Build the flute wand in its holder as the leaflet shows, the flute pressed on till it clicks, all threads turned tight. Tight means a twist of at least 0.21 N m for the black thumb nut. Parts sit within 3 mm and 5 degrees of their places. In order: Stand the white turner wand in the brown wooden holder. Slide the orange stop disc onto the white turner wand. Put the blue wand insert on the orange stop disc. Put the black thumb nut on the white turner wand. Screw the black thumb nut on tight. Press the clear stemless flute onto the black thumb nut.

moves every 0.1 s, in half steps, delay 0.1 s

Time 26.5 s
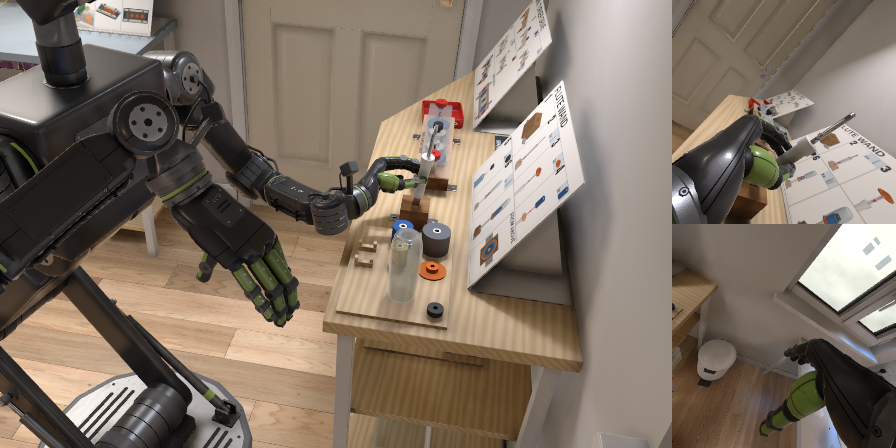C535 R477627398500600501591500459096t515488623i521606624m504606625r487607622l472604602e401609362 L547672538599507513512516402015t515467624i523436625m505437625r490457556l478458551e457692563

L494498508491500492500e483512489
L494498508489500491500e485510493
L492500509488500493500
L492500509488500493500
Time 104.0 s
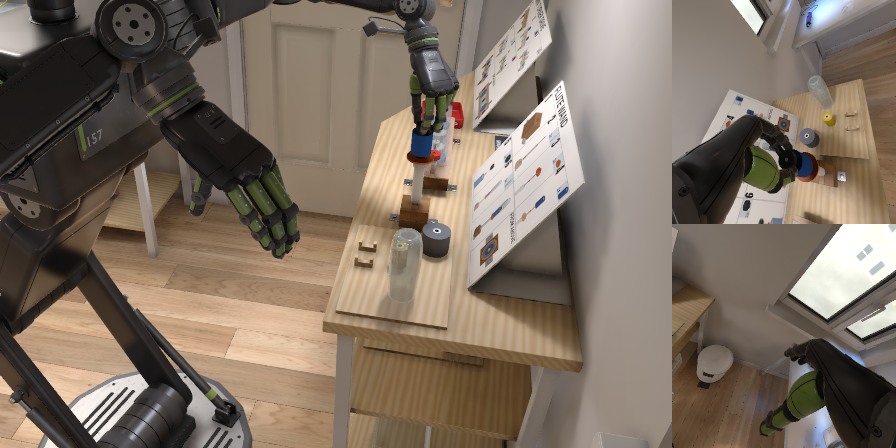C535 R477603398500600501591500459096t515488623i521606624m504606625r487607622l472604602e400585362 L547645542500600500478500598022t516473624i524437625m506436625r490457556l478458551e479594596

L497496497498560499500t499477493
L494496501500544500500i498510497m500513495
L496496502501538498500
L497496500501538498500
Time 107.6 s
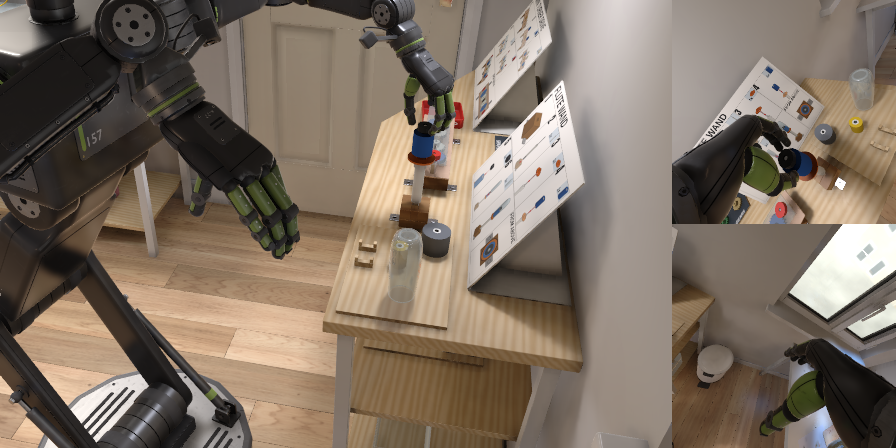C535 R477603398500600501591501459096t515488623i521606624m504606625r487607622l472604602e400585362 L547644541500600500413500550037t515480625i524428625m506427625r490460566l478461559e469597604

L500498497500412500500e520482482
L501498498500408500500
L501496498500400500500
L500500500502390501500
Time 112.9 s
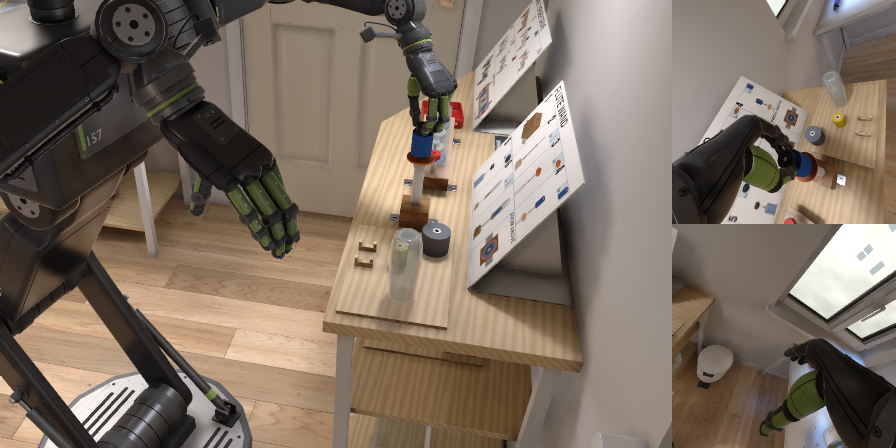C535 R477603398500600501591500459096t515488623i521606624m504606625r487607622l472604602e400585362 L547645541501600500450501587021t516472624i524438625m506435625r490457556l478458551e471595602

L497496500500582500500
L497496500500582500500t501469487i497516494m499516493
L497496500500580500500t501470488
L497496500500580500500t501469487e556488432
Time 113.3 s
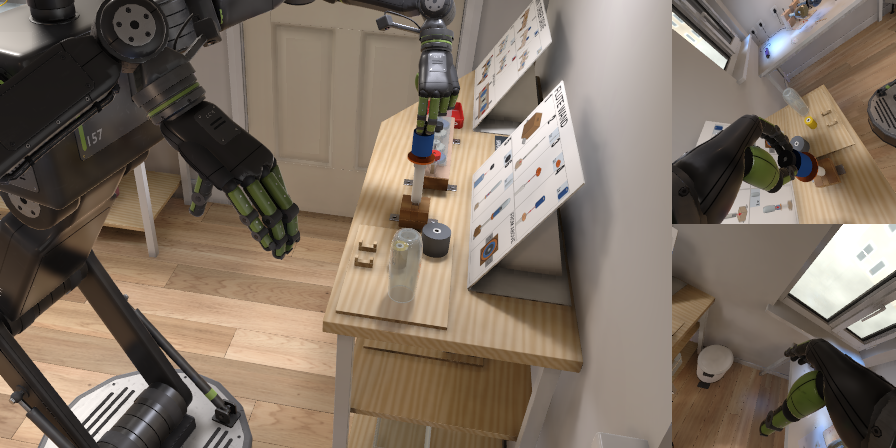C535 R477603398500600501591501459096t515488623i521606624m504606625r487607622l472604602e400585362 L547645542501600499515501599021t515472624i523437625m506435625r490457556l478458551e484592590

L497496500501580498500t502466485i498518493m500517492
L497494500501578498500
L497496500501558498500
L497498500503534500500i496517493
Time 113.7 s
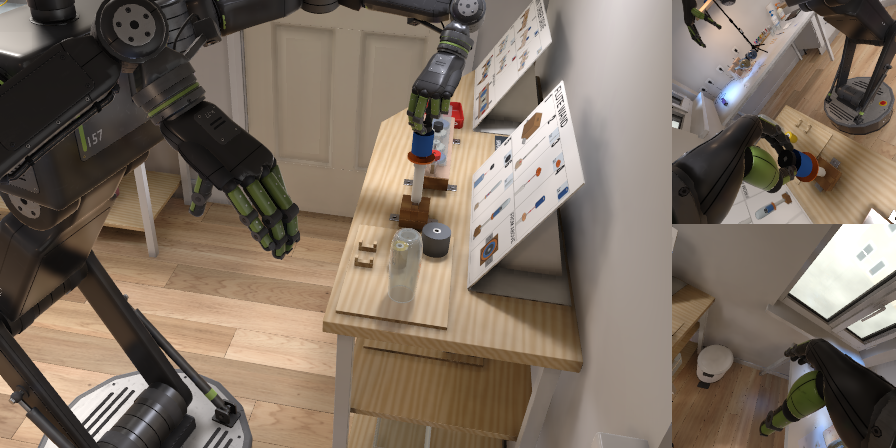C535 R477603398500600501591500459096t515488623i521606624m504606625r487607622l472604602e400585362 L547645542501600499560501580020t515471624i525438625m507434625r490457556l478458551e492591579

L496498502502516501500t502468487i496516494m498517493
Lt502476492i497511496m499513495
hold
Li497512496
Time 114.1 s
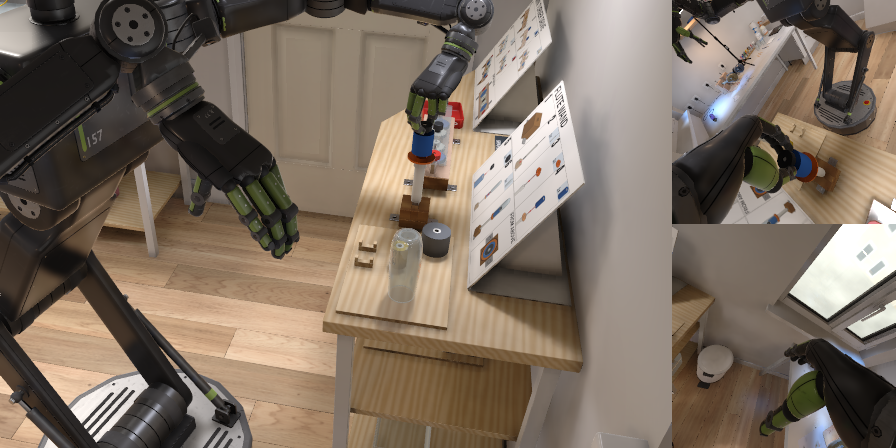C535 R477603398500600501591500459096t515488623i521606624m504606625r487607622l472604602e400585362 L547645542500600499568501573021t514472624i524438625m507434625r490457556l478458551e495591574

L497498497t502480494i498510497m499511496
L497498497501498498500t500492498i499504499m499504499
Lt500501500i500499500m500499500
L497494500501498498500t500503500i500497500m500497500
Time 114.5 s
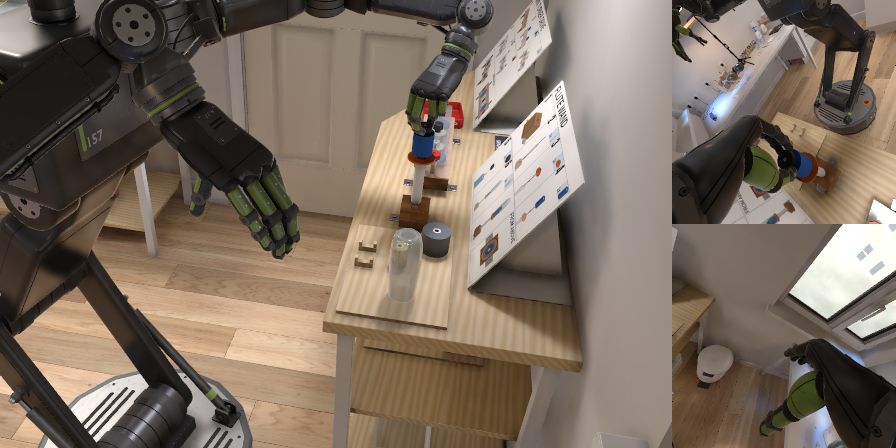C535 R477603398500600501591501459096t515488623i521606624m504606625r487607622l472604602e400585362 L547645542501600499567500574023t514474625i524437625m506434625r490457556l478458551e495591575

L497496500500494500500t500504500i500495500m500495500
L496496499500474500500t500507500i500490500m500491500r500502503l501502502
L496496499500448500500t501505500i500492500m500495500r500502506l501502505e473496545
L496494499500420500500t501502500m500499500r500502506l500502505
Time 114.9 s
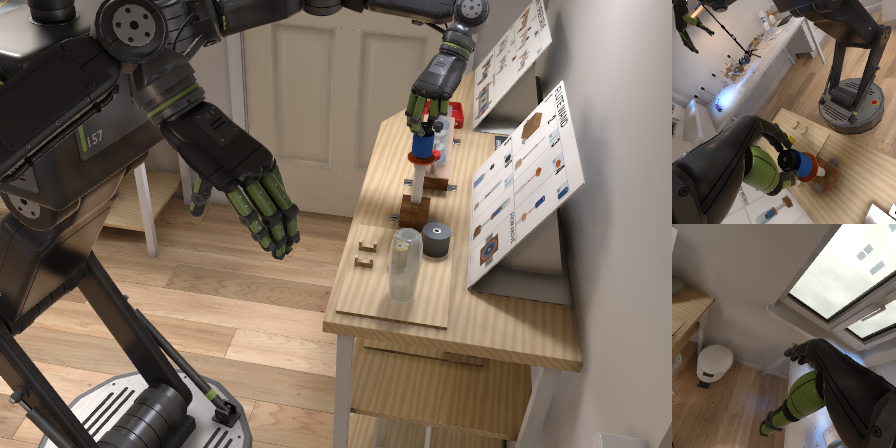C535 R477603398500600501591501459096t515488623i521606624m504606625r487607622l472604602e400585362 L547645542501600500552499586038t514480625i524428625m506426625r490459559l479460553e492591580

L496494499498398499500r500500503
L496494499498390499500t500499500r500500502l500500502
L495496496498394499500r500500502e431510568
L497500495498404499500l501500502
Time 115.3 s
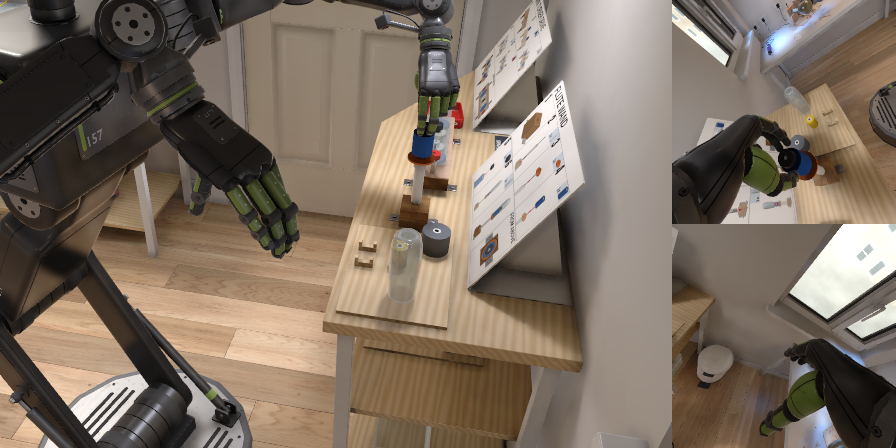C535 R477603398500600501591500459096t515488623i521606624m504606625r487607622l472604602e400585362 L547645542500600501478499598038t515480624i524427625m506427625r490460563l478461557e477593597

L499500494498414499500r500500502
L498500496498442499500r500500502l500500502
L498498496498474499500r500500502
Ll500500501
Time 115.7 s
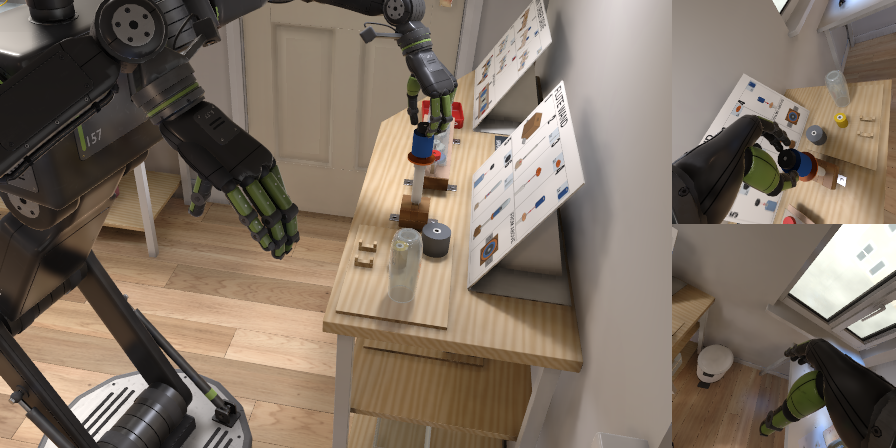C535 R477603398500600501591501459096t515488623i521606624m504606625r487607622l472604602e400585362 L547645541501600500439501579037t515479624i524427625m506427625r490460566l478461559e471595602

hold
Lt500497500i499502500m500502500
Lt500495500i499505500m500505500
Lt500495500m500505500
L497496500t500495500i500505500m500505500
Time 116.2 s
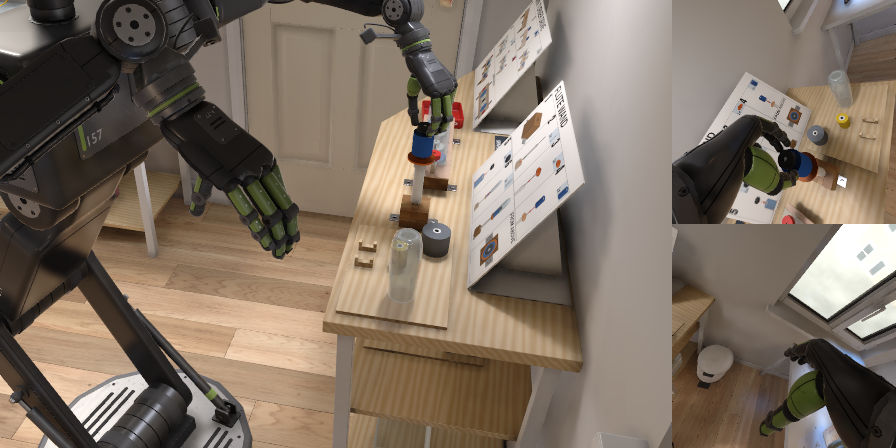C535 R477603398500600501591501459096t515488623i521606624m504606625r487607622l472604602e400585362 L547645541501600500439501579031t515476624i523430625m506431625r490460566l479461560e471595602

Lt500496500i500505500m500505500
Lt500498500i500505500m500501500
Lt500501500i500505500
Lt500497499i500501500m500502499
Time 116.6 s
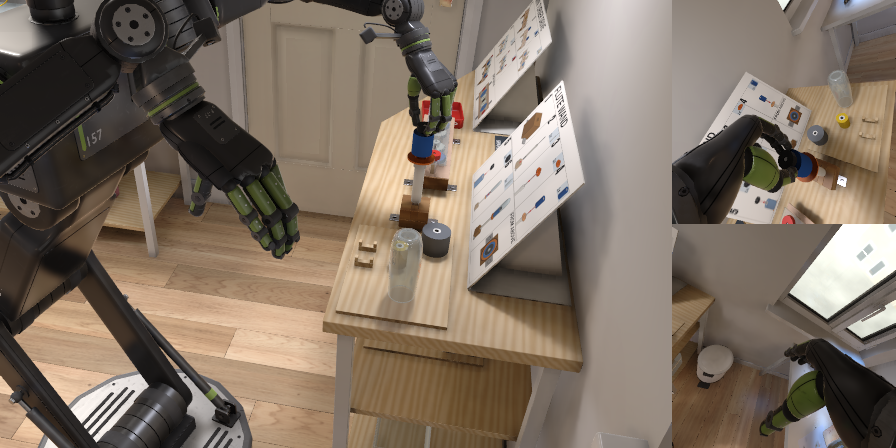C535 R477603398500600501591500459096t515488623i521606624m504606625r487607622l472604602e400585362 L547645541501600500439501579025t515474625i524436626m506433626r490460566l479461560e471595602

Lt501482495i499506498m500509497r500500498l500500499
Lt502474491i499510496m500512495r500500497l501500497
L496498499500502500500t502476492i499511496m500512495
L496496499501522498500t502474491i498512496m499514495r500500497l501499497
L496496502501548498500r500500497
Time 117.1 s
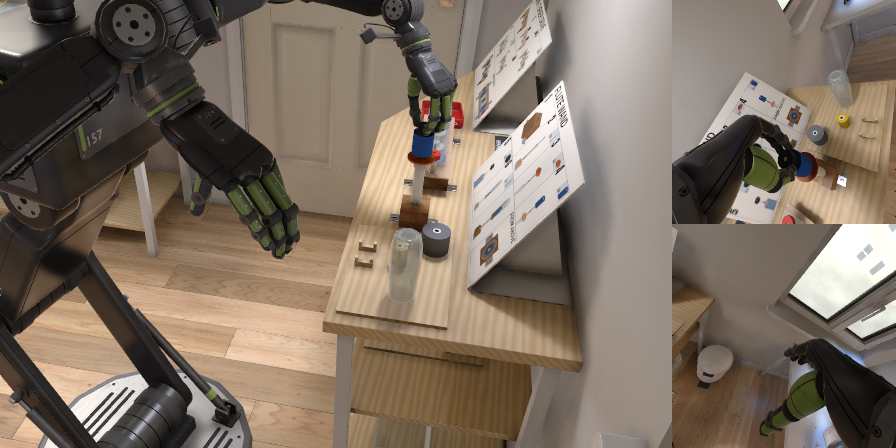C535 R477603398500600501591500459096t515488623i521606624m504606625r487607622l472604602e400585362 L547645541501600500441501581021t515472624i524437625m507434625r490460563l479461557e471595602

L497496500500566500500r500500497l500500498
L497496500500576500500t502475491r500500497l500500498e544480461
L497496500500580500500
L499496502500580500500t501474491r500499497l500499498
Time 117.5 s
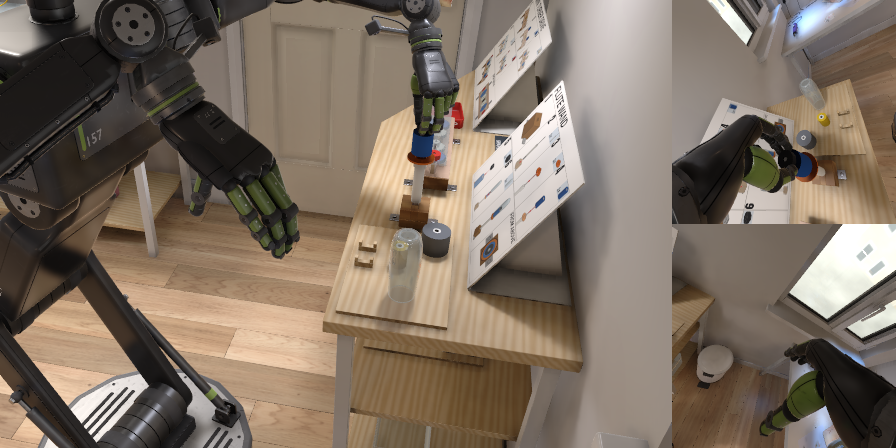C535 R477603398500600501591500459096t515488623i521606624m504606625r487607622l472604602e400585362 L547645542501600500479500598021t516472624i523437625m505435625r490460560l479460554e477593597

L499496502500580500500t500472490i498513496m500514494l500499498
L497496500501580498500
L497496500501576498500t500469487i498516494m500515493r499499499l500499499e555494426
L497496500503572500500t500466485i498518493m500517492l500499499
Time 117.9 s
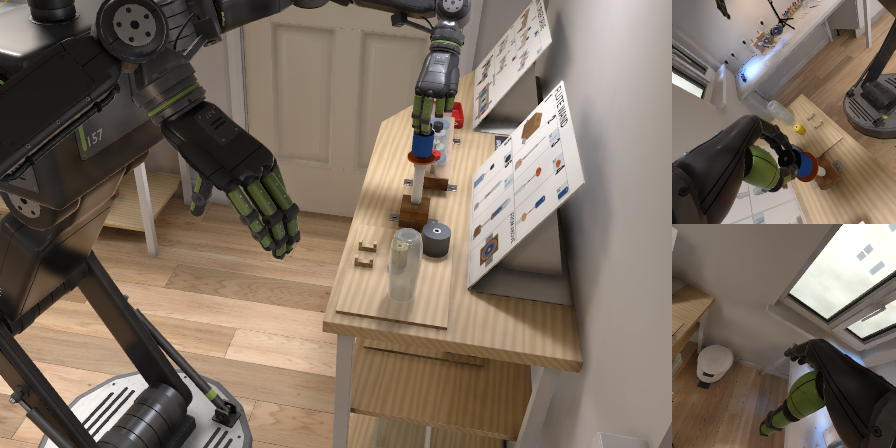C535 R477603398500600501591501459096t515488623i521606624m504606625r487607622l472604602e400585362 L547645542501600499544500590020t518471624i523436625m505435625r491459557l479459552e491591581

L497496500503550500500r499499499
L497496500502522501500r500499499
Lt498467486m500518492
hold
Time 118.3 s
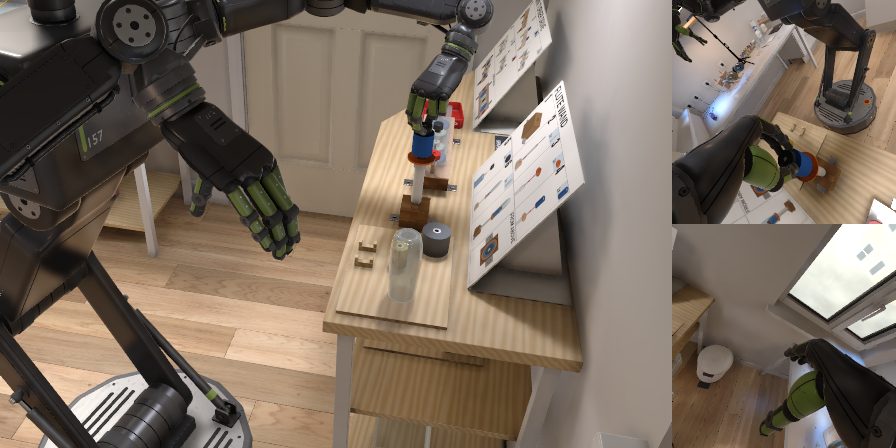C535 R477603398500600501591501459096t515488623i521606624m504606625r487607622l472604602e400585362 L547645542500600500568500573019t518470624i524437625m505435625r490458556l478458551e495591574

hold
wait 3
Lt497467485i497516494r500499500
hold
hold
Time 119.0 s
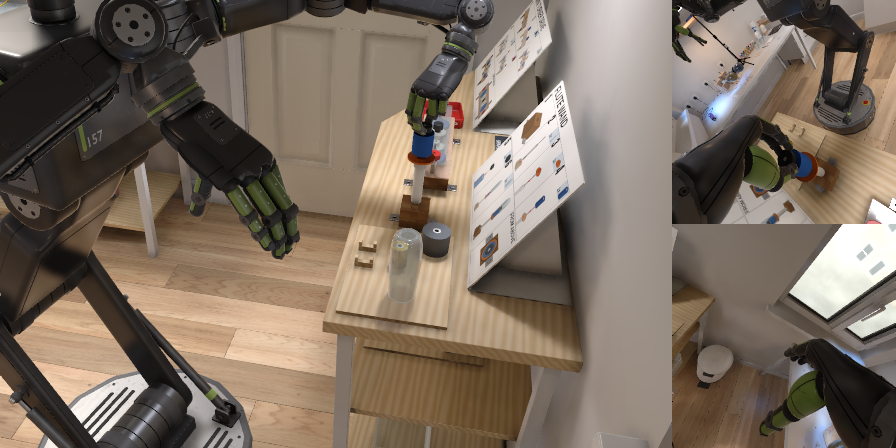C535 R477603398500600501591500459096t515488623i521606624m504606625r487607622l472604602e400585362 L547645542500600500568500573019t517470624i524437625m504435625r490457556l478458551e495591574

L496496499t497478492i498511497m501512495
L496494499500498497500t499495499i500503499m501503499
Lt500502500i500499500m500499500
L496496499500494500500t500503500i500497500m500497500
L496496499500472500500t500506500i500494500m500494500r500501501l500500501
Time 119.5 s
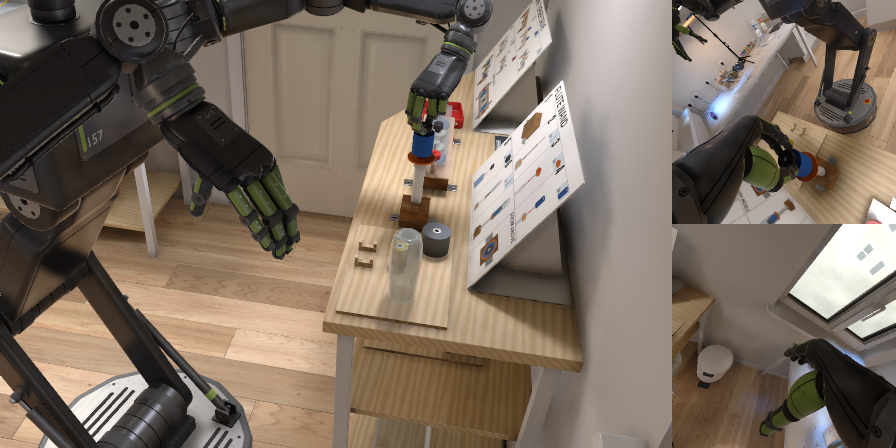C535 R477603398500600501591501459096t515488623i521606624m504606625r487607622l472604602e400585362 L547645542502600500567499574022t518472624i524436625m504434626r490457556l478458551e495591575

L496494499500446500500t498508500i500491500m501492500r500502504l501502503
L496494499500418500500t498506500i500494500m502496500r500501504l501502505e450494570
L496494499498398499500t498502500r500501503l500501503
L494496498498392499500r500502504l500500502
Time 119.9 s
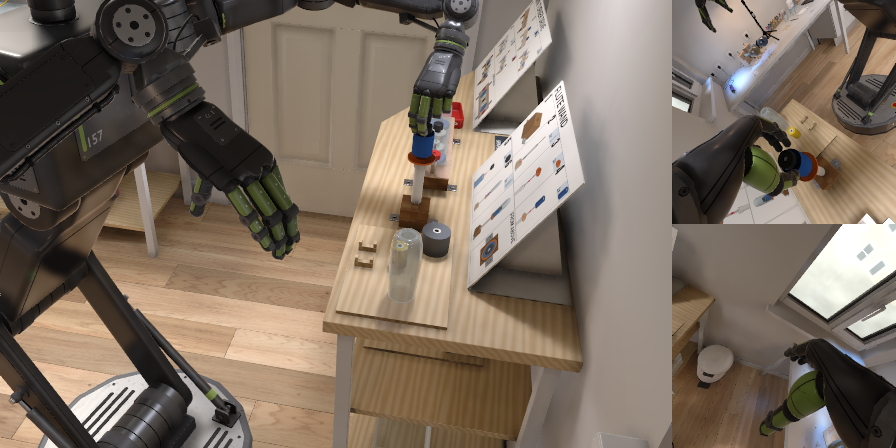C535 R477603398500600501591501459096t515488623i521606624m504606625r487607622l472604602e400585362 L547645542501600501526499597038t516480624i524427625m505426626r490458560l479460555e484590590

L495498496498394499500r500502504l500500502
L497500495497402497500
L499500494497416497500r500500502l500500502
L498498496498446499500l500500502
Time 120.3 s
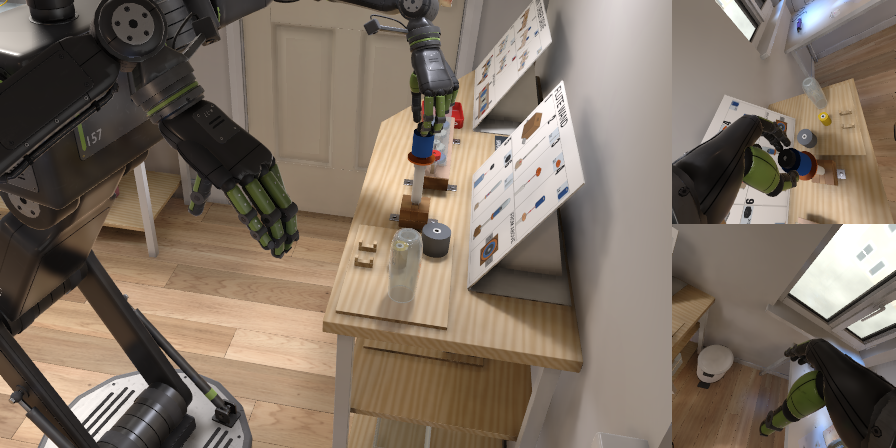C535 R477603398500600501591500459096t515488623i521606624m504606625r487607622l472604602e400585362 L547645542501600501460500592037t515479624i524427625m506427626r490461564l478460557e474594600

L497496497498478499500r500499501
L498498499r500499501
hold
Lt500496500i500503500m500504500l501501501
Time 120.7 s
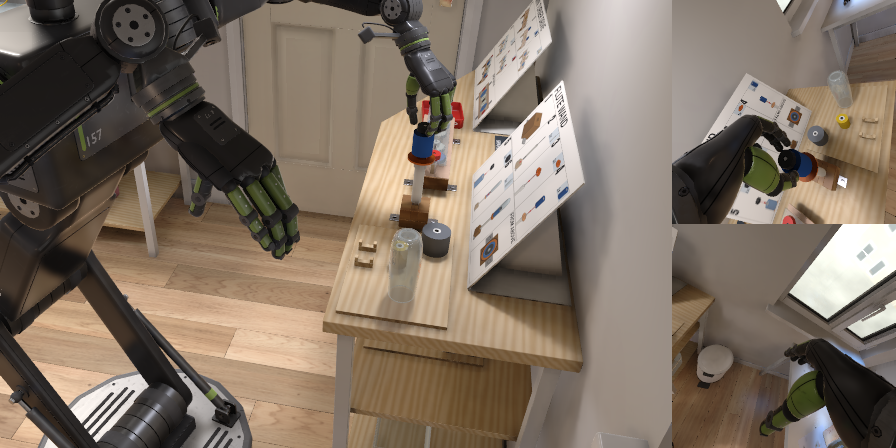C535 R477603398500600501591501459096t515488623i521606624m504606625r487607622l472604602e400585362 L547645541502600499439502579037t515479624i524427625m506427626r490460566l478460559e470595603

Lt500495500i500504500m500505500
Lt500495500i500504500m500506500
Lt500496500i500504500m500506500
Lt500496500i500504500m500506500
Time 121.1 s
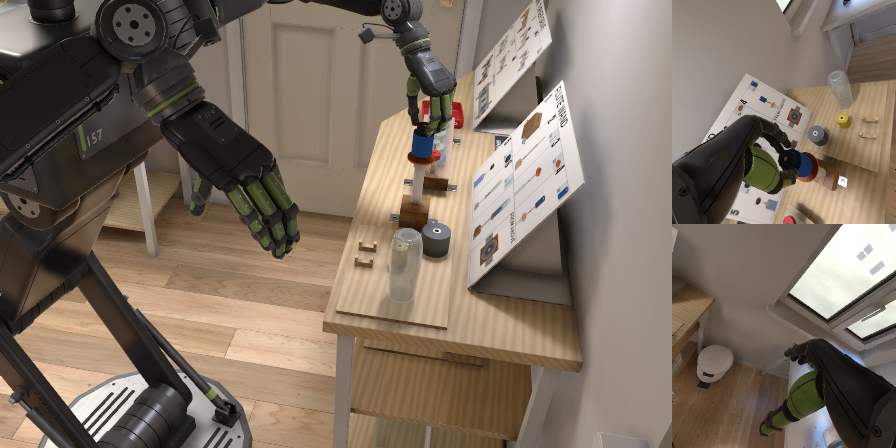C535 R477603398500600501591500459096t515488623i521606624m504606625r487607622l472604602e400585362 L547645541502600499439502580028t515475624i524431625m506432626r490460566l479461560e470595603

Lt500501500i500504500m500501499
Li500504500
Li500504500
Li500505500
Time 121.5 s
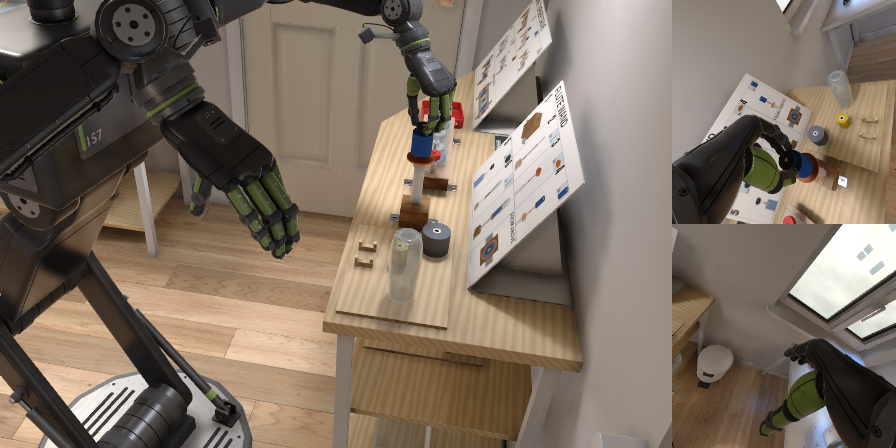C535 R477603398500600501591500459096t515488623i521606624m504606625r487607622l472604602e400585362 L547645541502600499439502580026t515476625i524438626m506434625r490460566l479461560e470595603

Lt500495499i500501500m500501500
Lt501482496i499506498m500507498r500500498l500499498
Lt501478494i499507497m500508497r500500497l501500497
L497496500500502500500t501482495i498508497l501500497
L497496500502522501500t502479493i498511496m500510496r500500497l501500497
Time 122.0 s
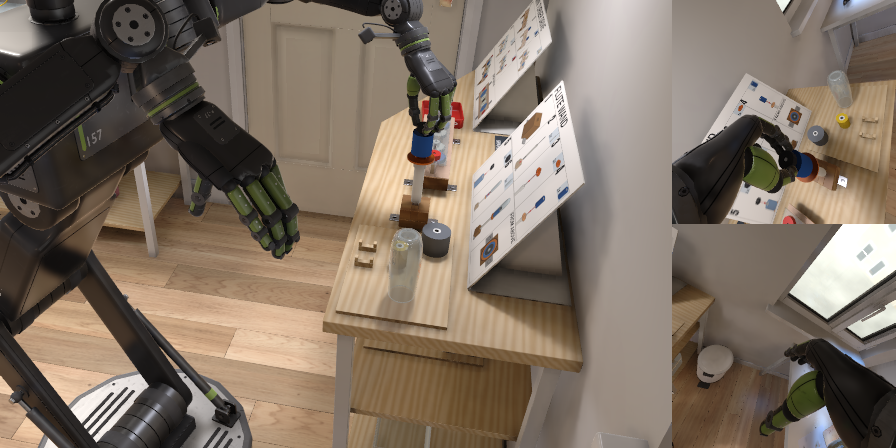C535 R477603398500600501591501459096t515488623i521606624m504606625r487607622l472604602e400585362 L547645541502600499440501580022t515472624i524437625m506434625r490460563l479461557e470595603

L497498500502550501500t502476492i498513496m500512495r500500497
L497498500500568500500l500500498e538480469
L497496500500576500500t499475491i498514495r500500497l500500498
L497496500500580500500t498471489i497516494m499513495l500500498
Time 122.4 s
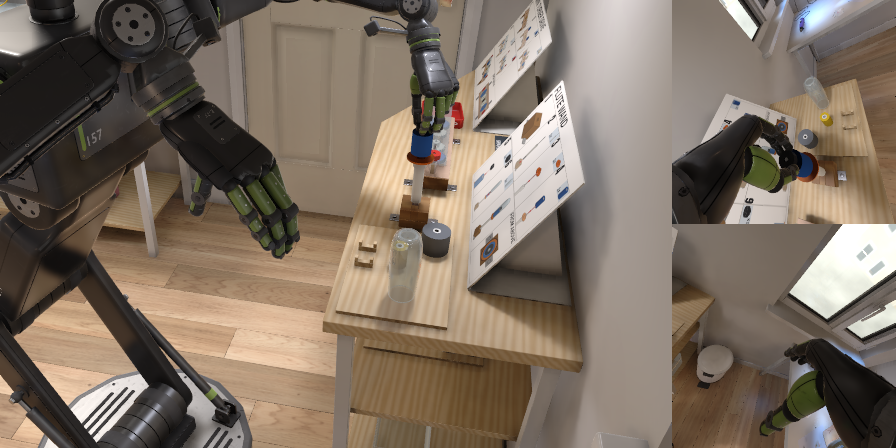C535 R477603398500600501591500459096t515488623i521606624m504606625r487607622l472604602e400585362 L547645542501600500480500598021t520472624i524437625m506436624r491460560l479461554e477592597

L497496500500582500500t498468487i497518493m499514494r500499497l500499498
L497496500501582498500t497467486i497518493l500499498
L496496499500490500500t495468487m500514494r499499498
Lt493469487r499499499l500499499
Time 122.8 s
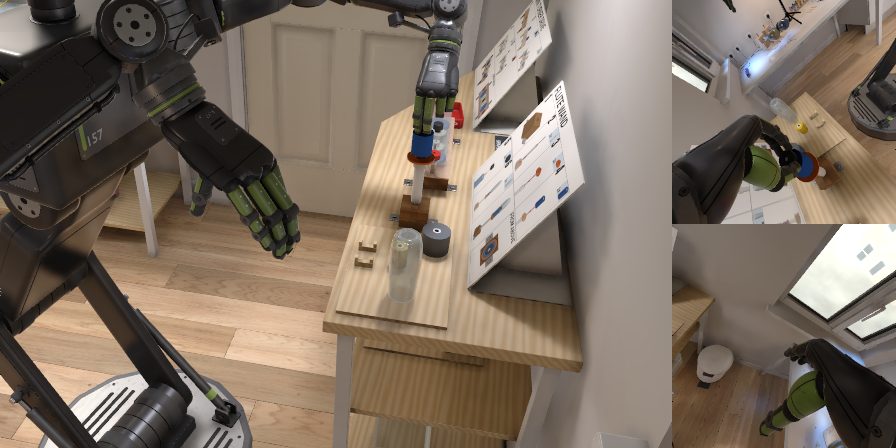C535 R477603397500600501591501459096t515488623i521606624m504606625r487607622l472604602e400585362 L547645541500600500515500599019t521470624i524437625m505436624r490459557l479460552e484592590

hold
Lm501516492r500498499l500499499
hold
hold
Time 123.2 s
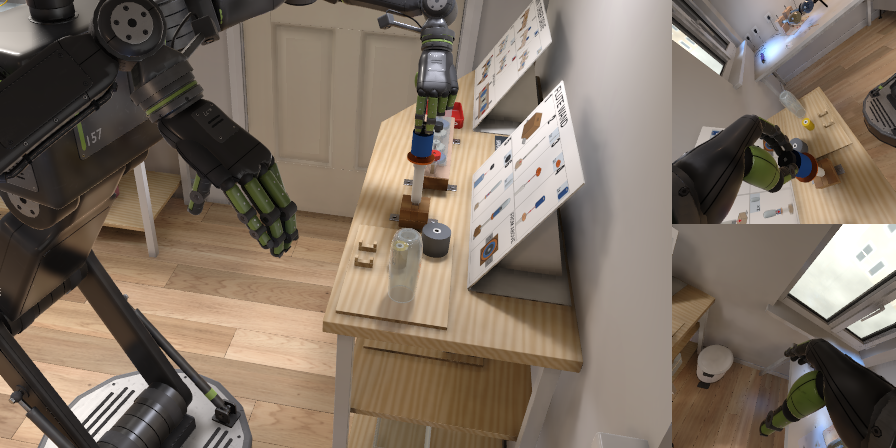C535 R477603398500600501591500459096t515488623i521606624m504606625r487607622l472604602e400585362 L547645542501600499506501600019t518471624i524438625m505435625r490458556l478459551e482592592

L498496499501512498500
L496496502501524498500t496469486m500516493
L496496502500530500500e522490474
L497496500500532500500
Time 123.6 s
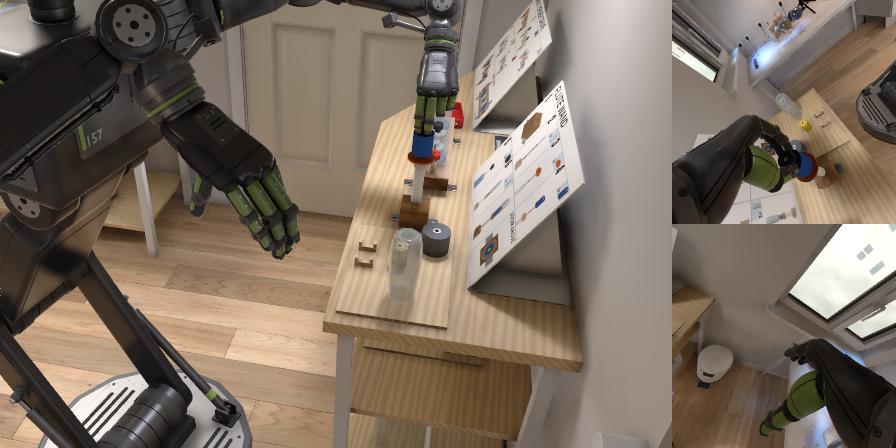C535 R477603398500600501591501459096t515488623i521606624m504606625r487607622l472604602e400585362 L547645542501600499519500598019t518470624i523438625m505435625r490457556l478458551e485591589

L497496500500522500500
hold
L496496499t493470487
L496496499501502498500
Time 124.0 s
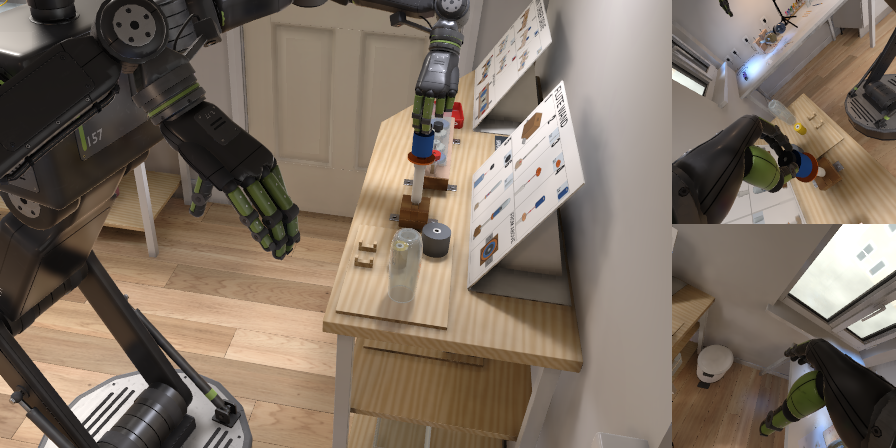C535 R477603398500600501591501459096t515488623i521606624m504606625r487607622l472604602e400585362 L547645542501600499528501596018t519470624i523438625m505435625r490457556l478458551e487591587

hold
Lt497476491i498514495m500513495
Lt497490497i499505498m500505498
L497496500500500500500t500501500i500499500m500499500
Lt499503500i500497500m501497500
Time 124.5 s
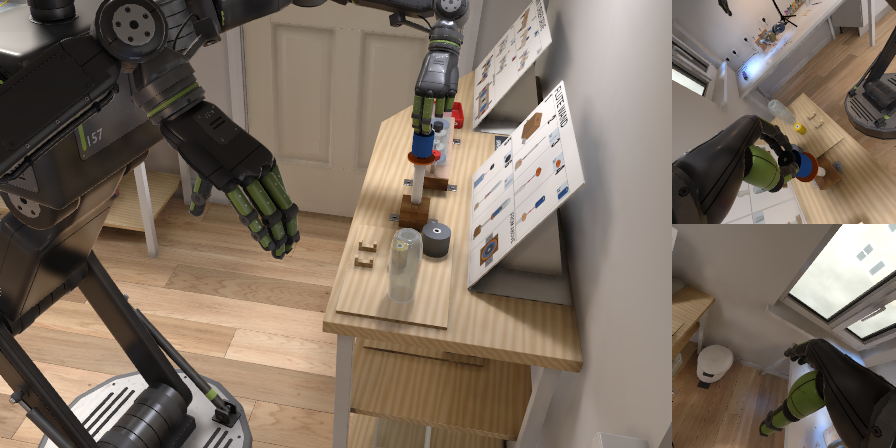C535 R477603398500600501591501459096t515488623i521606624m504606625r487607622l472604602e400585362 L547645542501600500528500596020t520471624i523437625m504435625r490457556l478458551e487591587

L497494500t499504500i500496500m500495500
L497476500t497516500i500484500m501484500r500501502l500501501
L495458496500498500500t497522500i500479500m501476500r500502506l500502505
L494456482500482500500t497517500m501485500r500501504l500501504
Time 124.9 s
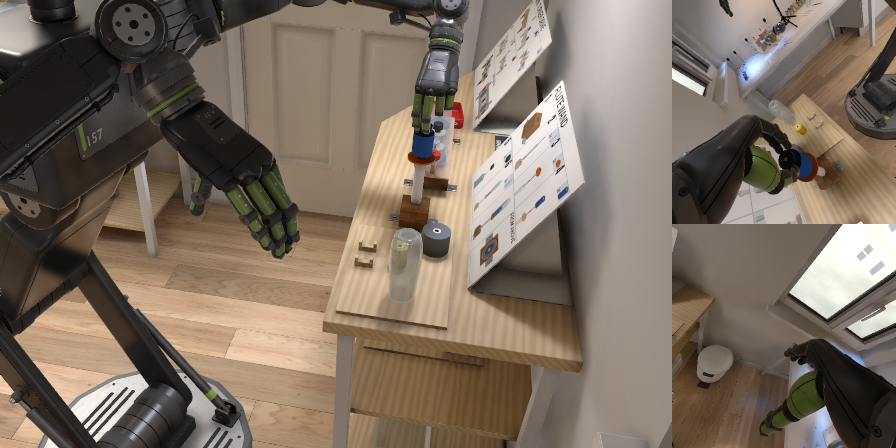C535 R477603398500600501591500459096t515488623i521606624m504606625r487607622l472604602e400585362 L547642542501600499528500596042t518481624i523425626m505423625r490458557l478459551e486590587

L492466465500462500500t498508500r500503504l501501506
L490482456500450500500m501501500r500502504
L488500451500444500500l501501504
L488510449500442500500t499500500l500500502e477496522
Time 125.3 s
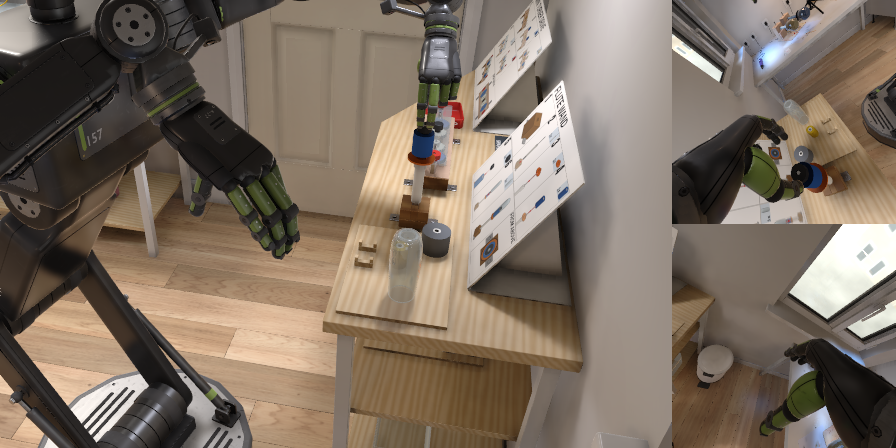C535 R477603398500600501591501459096t515488623i521606624m504606625r487607622l472604602e400585362 L546637536501600500505500600066t516494624i523413625m506412625r490461563l479461558e483589591

L487510446500442500500r500499502l500500501
L487512440498442499500
L485516433498442499500
L482518424500444500500
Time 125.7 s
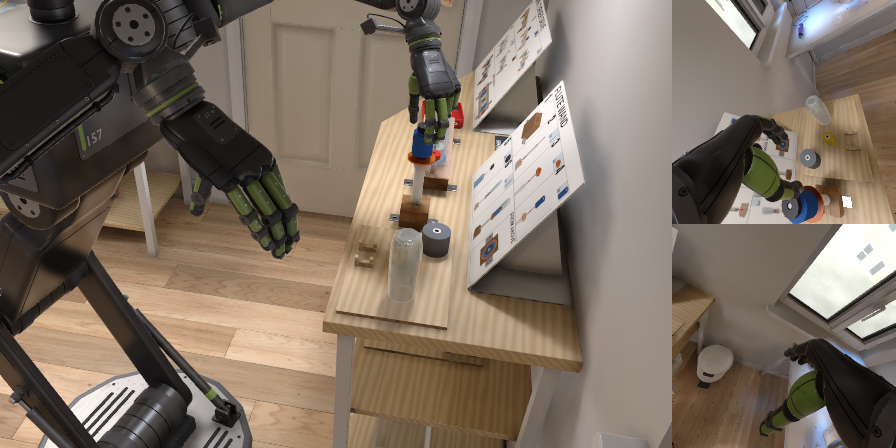C535 R477603398500600501591501459096t515488623i521606624m504606625r487607622l472604602e400585362 L544640523501600500458500591066t515494624i523413625m507413625r490460566l479461559e479588594

L482520415500446500500
L481520407498448499500e542482449
L480520404498450499500e551494438
L482522402498450499500
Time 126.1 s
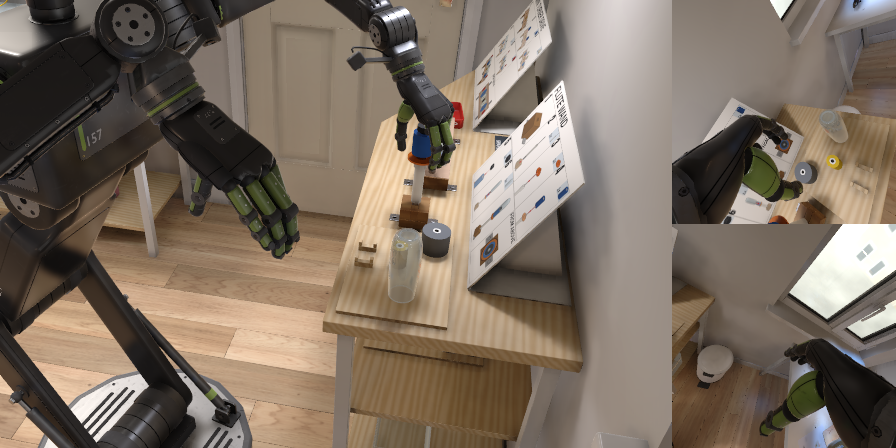C535 R477603398500600501591500459096t515488623i521606624m504606625r487607622l472604602e400585362 L540645504501600501427500568066t515494624i523413625m507413625r490460566l479461559e488584584

L482522402498448499500
L482530408498450499500
L483538416498456499500
L487546443498470499500
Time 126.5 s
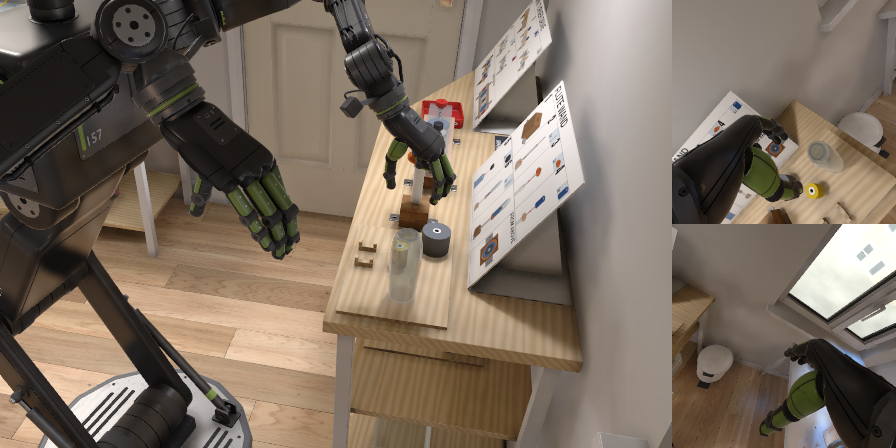C535 R477603398500600501591501459096t515488623i521606624m504606625r487607622l472604602e400585362 L537650486501600500409500541066t515494624i523413625m507413625r490460566l479461559e497583569

L492548478498486499500e517518454
L497536500
hold
hold
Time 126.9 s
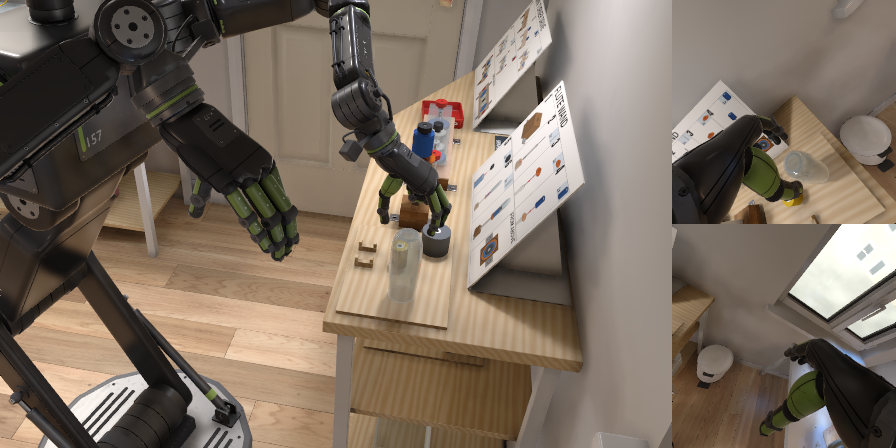C535 R477603397500600501591501459096t515488623i521606624m504606625r487607622l472604602e400585362 L536660478501600500404501528066t515494624i523413625m507413625r490460566l479461559e501586558

hold
hold
hold
hold
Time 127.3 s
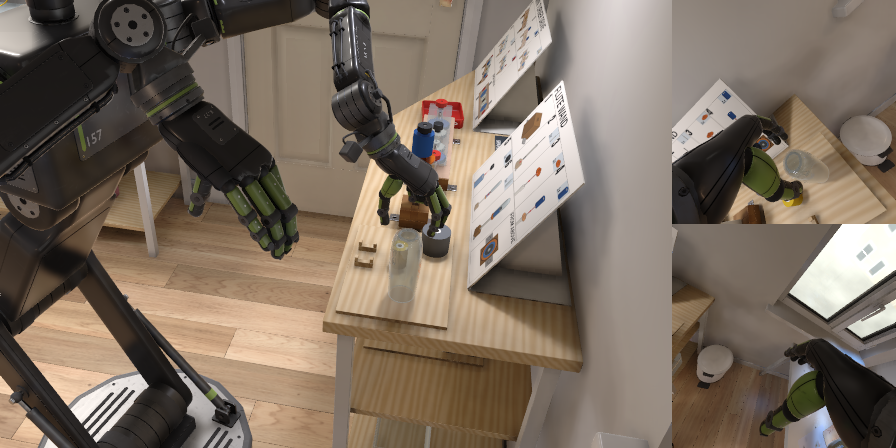C535 R477603397500600501591500459096t515488623i521606624m504606625r487607622l472604602e400585362 L536660478501600500404501528066t515494624i523413625m507413625r490460566l479461559e501586558

L500500503
hold
hold
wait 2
Le499476486
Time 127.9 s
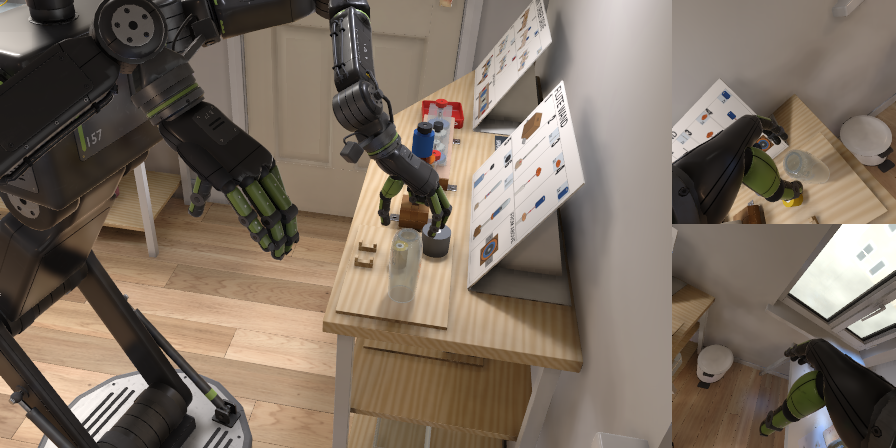C535 R477603397500600501591501459096t515488623i521606624m504606625r487607622l472604602e400585362 L536660478501600500404501528066t515494624i523413625m507413625r490460566l479461559e501586558

Le496454476
Le494448472
Le493450471
Le491452467
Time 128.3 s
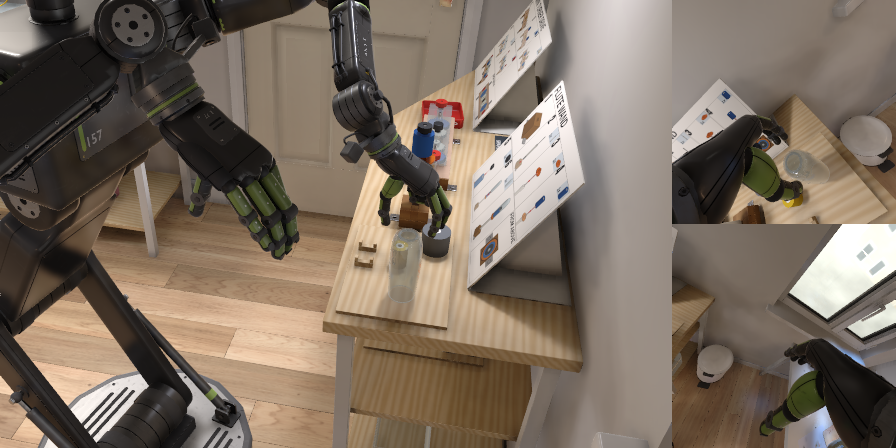C535 R477603397500600501591500459096t515488623i521606624m504606625r487607622l472604602e400585362 L536660478501600499404501528066t515494624i523413625m507413625r490460566l479461559e500576553

L499496502e491458470
Le495476481
hold
hold
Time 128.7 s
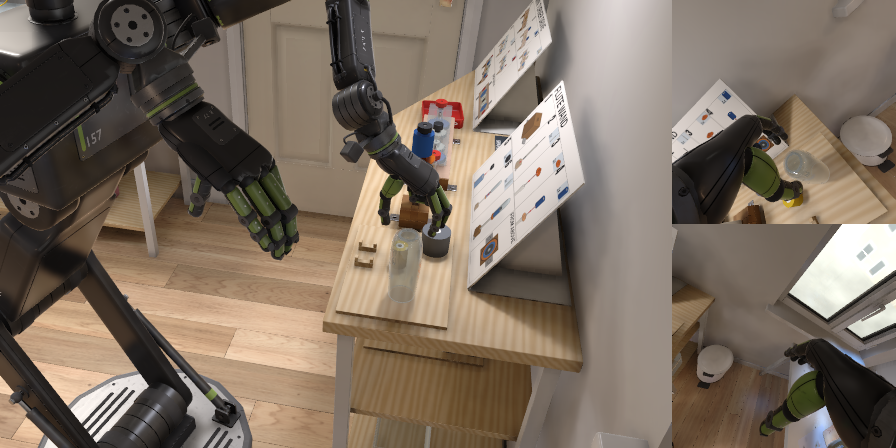C535 R477603397500600501591500459096t515488623i521606624m504606625r487607622l472604602e400585362 L536660478501600499404501528066t515494624i523413625m507413625r490460566l479461559e499570549

hold
L497512503e506520505
L497526503502500501500e512540507
L497536503e515550507
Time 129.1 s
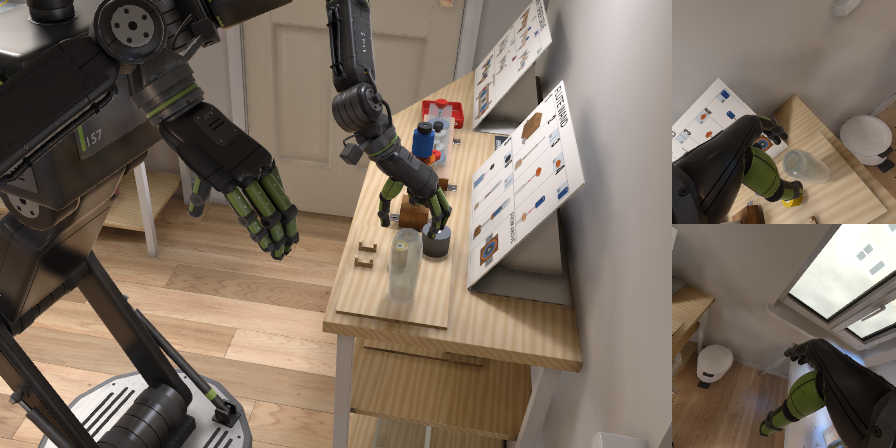C535 R477603397500600501591500459096t515488623i521606624m504606625r487607622l472604602e400585362 L536663478501600500404501528066t515494624i523413625m507413625r490460566l479461559e500574550

L497536503e514550509
L497534503e511550512
L497530503e508544509
L497518503e505528504
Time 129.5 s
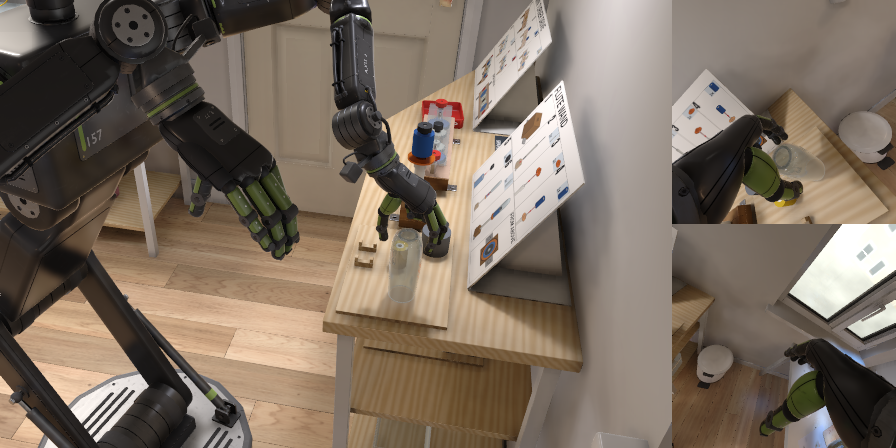C535 R477603397500600501591500459096t515488623i521606624m504606625r487607622l472604602e400585362 L536670479500600500404500528066t515494624i523413625m507413625r490460566l479461559e502582552

hold
hold
hold
Lt500494500i500505500m500505500
hold
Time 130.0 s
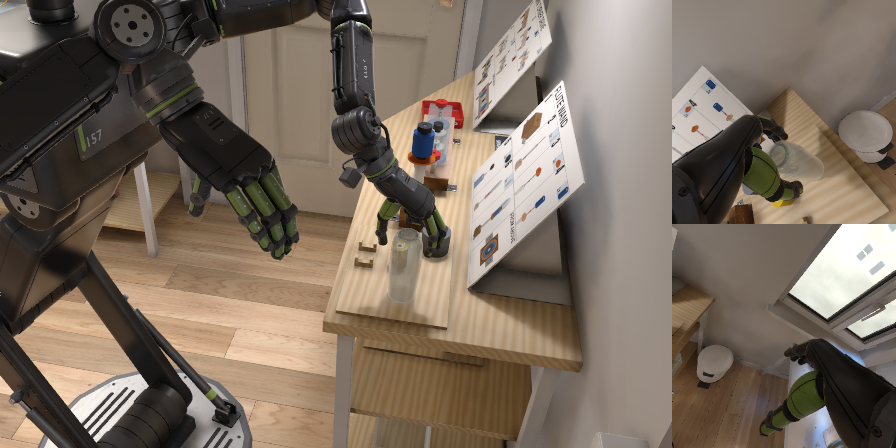C535 R477603397500600501591500459096t515488623i521606624m504606625r487607622l472604602e400585362 L536671479501600500404500528064t515493624i523414625m507414625r490460566l479461559e502585552

Lt500495500i500505500m500505500
Lt500496500i500505500m500505500
Lt500496500i500505500m500505500
Lt500496500i500505500m500505500
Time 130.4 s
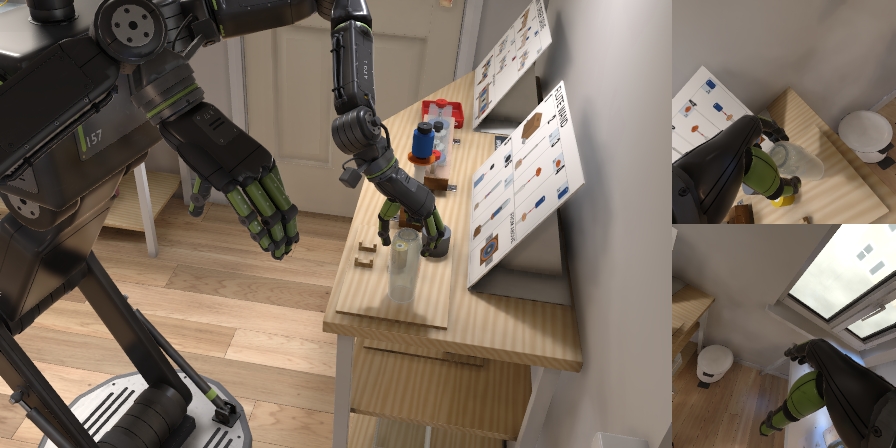C535 R477603397500600501591501459096t515488623i521606624m504606625r487607622l472604602e400585362 L536671479501600500404500528052t515487624i523420625m506420625r490460566l479461559e502585552

Lt500494500i500502500m500502500
Lt501480497i499508499m500508498r500500498l500500498
Lt503466492i499515498m499514496r500500497
Lt503464490i499518497m499517495l501500497
L499488502t503463489i498521496m499520494r500500497
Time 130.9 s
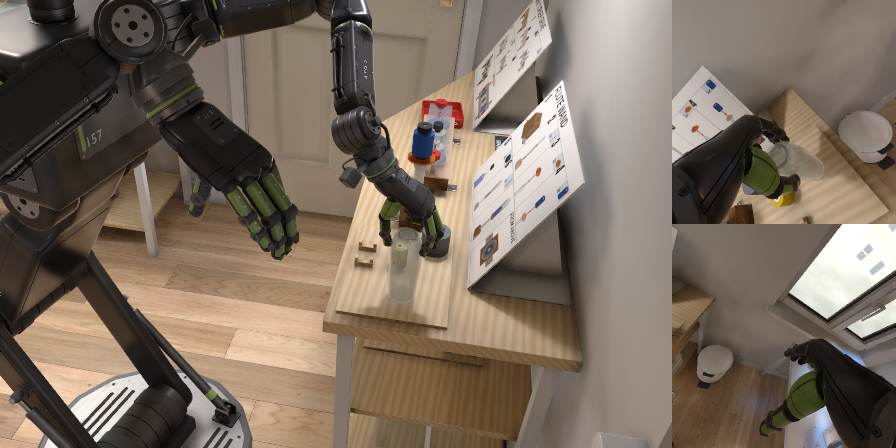C535 R477603397500600501591500459096t515488623i521606624m504606625r487607622l472604602e400585362 L536671479501600500404500528047t515484624i524422625m506421625r490460563l479461558e502585552

L499468502r500500497l501499498e497500513
L501440508r500500497l501500498e493492525
L502420523r500500497l500500498
L505412538503500500500
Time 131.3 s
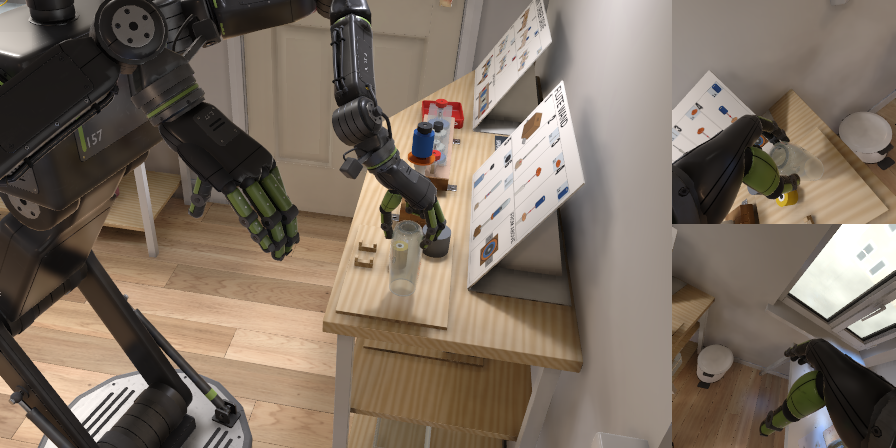C535 R477603397500600501591501459096t515488623i521606624m504606625r487607622l472604602e400585362 L536663480501600500404500528047t515484624i523423625m506422625r490460560l479460555e500583558

L508416556506500499500r500499497l500500498
L511420566506500499500
L511422569507500498500e466472557
L511424569507500498500r499499499l500499499e465474552
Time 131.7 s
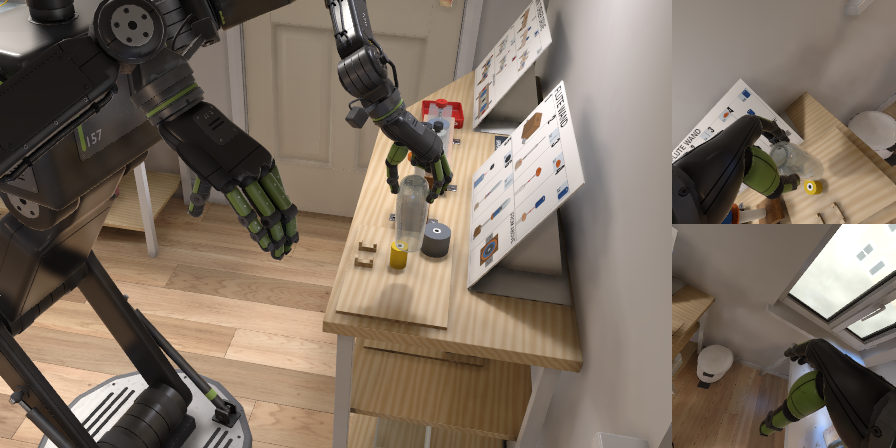C535 R477603397500600501591500459096t515488623i521606624m504606625r487607622l472604602e400585362 L538648490501600503404500528047t515484624i523423625m506422625r491459557l479460553e496578568

L511424569508500499500
L510424567507500501500
L511422566506500499500r500498499l500499499
L512422567507500498500
